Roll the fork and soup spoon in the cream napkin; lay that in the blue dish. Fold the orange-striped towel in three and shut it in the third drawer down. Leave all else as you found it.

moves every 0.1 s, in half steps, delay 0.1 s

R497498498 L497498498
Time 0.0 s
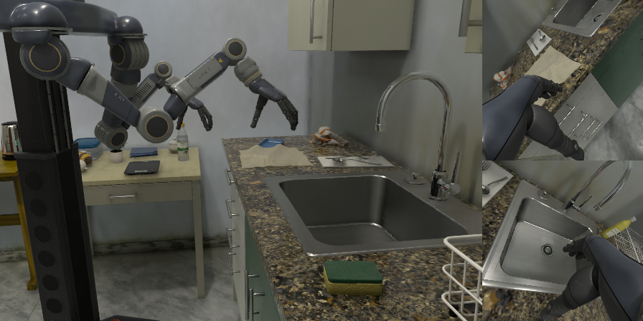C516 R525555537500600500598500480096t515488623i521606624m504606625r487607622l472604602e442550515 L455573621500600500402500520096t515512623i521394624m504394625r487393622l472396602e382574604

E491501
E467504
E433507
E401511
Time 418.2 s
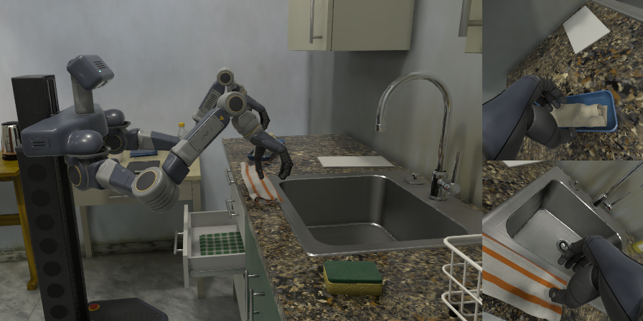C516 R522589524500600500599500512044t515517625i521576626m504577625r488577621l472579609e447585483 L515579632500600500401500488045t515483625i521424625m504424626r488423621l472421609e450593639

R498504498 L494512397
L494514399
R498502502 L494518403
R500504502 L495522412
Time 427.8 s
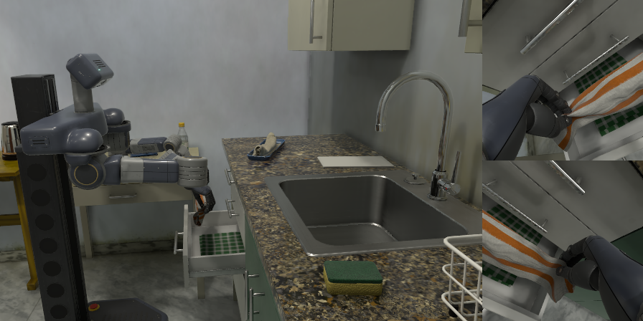C516 R461658615500600499599500513000t518555622i522568627m504567625r488559622l472561609e462595542 L453658677500600499401500487000t516461624i521448626m505449627r488453621l472451610e352614699

R495600518e487554525 L495598520e482542473
R498602506e485554515 L498600506e493540476
R502596500e485548509 L502596500e509522490
R508588500e486542507 L510588501e518518497
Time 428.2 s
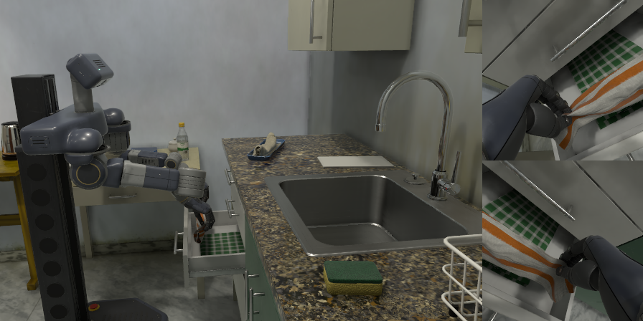C516 R460680619500600499599500513000t518555622i522568627m504567625r488559622l472561609e459606546 L452680681500600499401500487000t516461624i521448626m505449627r488453621l472451610e350622695

R518574501e488536505 L518574501e526526494
R526560501e490528503 L524560501e531530492
R524550501e492520502 L524550501
R518544501 L518542501
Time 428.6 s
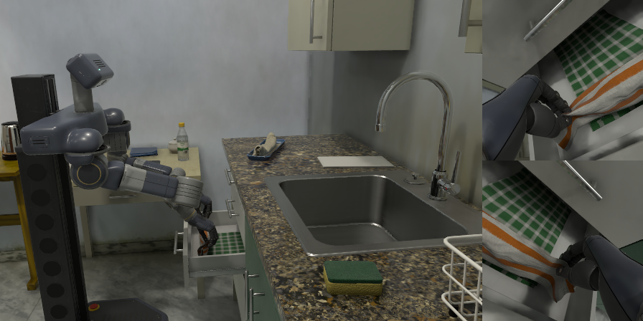C516 R464696620500600499599500513000t518555622i522568627m504567625r488559622l472561609e456613548 L456696681500600499401500487000t516461624i521448626m505449627r488453621l472451610e356627694

R512540499 L512538501
R508538498 L508538500
R506528498 L504528500
hold
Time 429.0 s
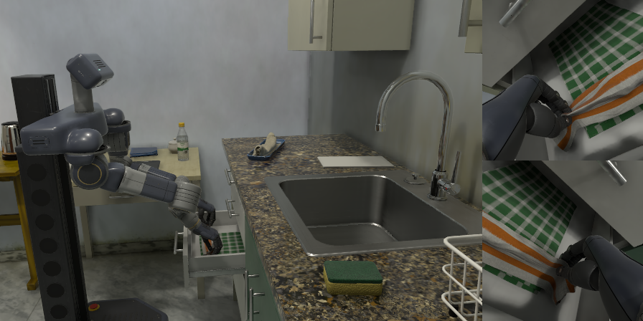C516 R467705620500600499599500513000t518555622i522568627m504567625r488559622l472561609e454617549 L459705682500600500401500487000t516461624i521448626m505449627r488453621l472451610e359631692

L500500498
R498498500
hold
hold
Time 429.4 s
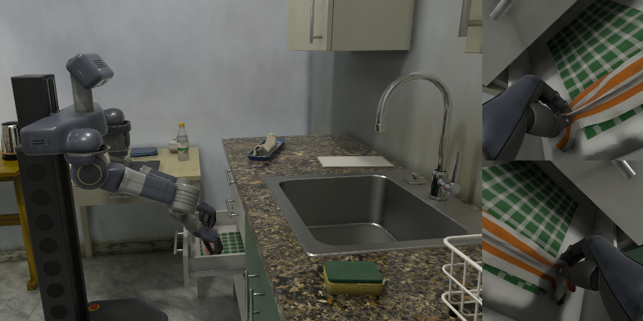C516 R467706620500600500599500513000t518555622i522568627m504567625r488559622l472561609e454617549 L459706682500600500401500487000t516461624i521448626m505449627r488453621l472451610e359631691

hold
R500498496 L500496496
hold
hold
hold
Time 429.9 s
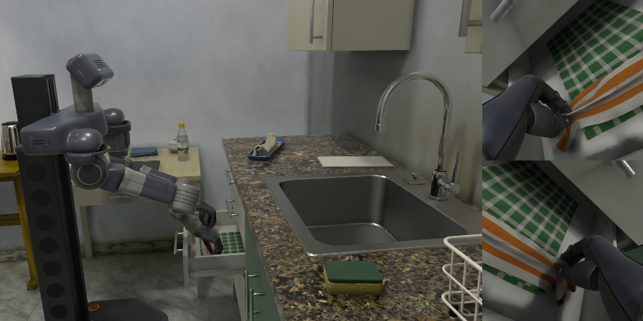C516 R467706620500600500599500513000t518555622i522568627m504567625r488559622l472561609e454617548 L460706681500600500401500487000t516461624i521448626m505449627r488453621l472451610e359632691

R508504500 L504506500
R516508501 L510512501
R520510501e500498506 L514512499
R518508501i498477492 L512510501i498519491m500512493
